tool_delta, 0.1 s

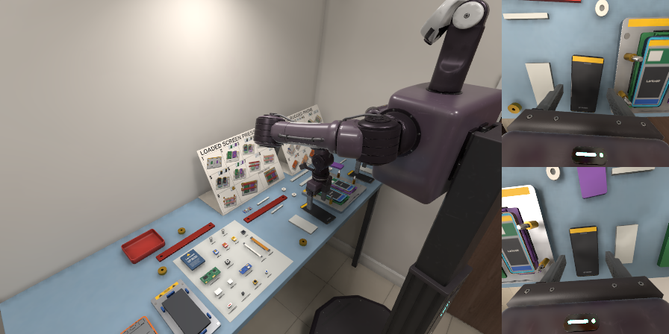R 562 717 1182, 0 100 0, 70 0 71, 76. L 274 716 903, 0 100 0, 77 0 63, 84. Base. Camera 774, -1 51 86, 100 1 0

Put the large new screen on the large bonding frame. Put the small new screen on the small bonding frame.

R501500525500500500500 L500501525500500500500 B500500500
